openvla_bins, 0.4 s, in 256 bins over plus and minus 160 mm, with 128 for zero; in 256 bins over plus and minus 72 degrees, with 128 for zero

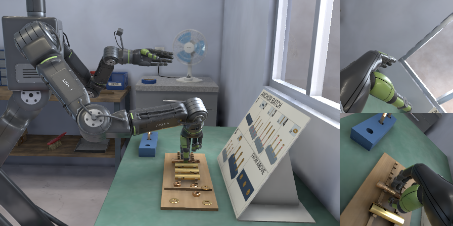R 54 159 1148, -3 97 24, 1 -23 97, 22, tips 15 28 124, 23 65 125, 7 66 125, -10 40 66, -21 39 59. L -25 -239 1404, 87 22 -44, -49 24 -84, 96, tips 15 12 123, 21 -106 124, 4 -106 125, -13 -107 122, -28 -104 102. Base. Camera 441, 2 -97 -23

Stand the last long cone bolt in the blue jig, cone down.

128 128 128 128 128 128 22 128 134 128 128 122 129 128 121 128 128 128 128 128 128 128 128 128 128 128 128 128 255 128 128 128 128 128 128 128 128 128 128 128 128 128 128 128 128 128 128
